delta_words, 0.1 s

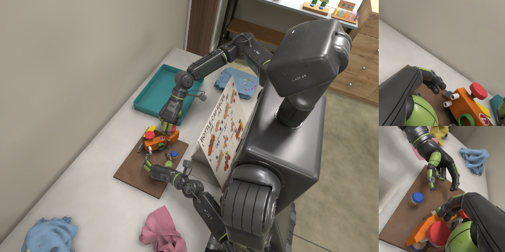R 12 842 651, 1 100 0, -48 0 -88, 55, tips 15 12 125, 24 82 125, 6 82 126, -10 40 66, -22 39 60. L -40 877 520, -20 36 91, 98 1 21, 62, tips 14 -9 124, 24 -85 125, 6 -85 125, -10 -40 66, -22 -39 59. Base. Camera 963, 8 78 62, 99 -11 0

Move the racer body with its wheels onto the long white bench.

R right 0t500500500i500500500m500500500r500500500l500500500 L left 1 tipaway 0 open 1t500500500i500500500m500500500r500500499l500500499 B500500500
